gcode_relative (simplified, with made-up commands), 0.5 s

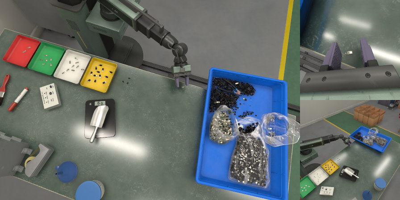R 615 -318 50, 39 -69 -60, -87 -49 0, 42. Base. Camera 590 -737 992, -11 27 -96, 93 36 -1

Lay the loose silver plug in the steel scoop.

G91 G1 X3.6 Y2.6 Z-3.3 A0.8 B0.5 C0.6 S42.0
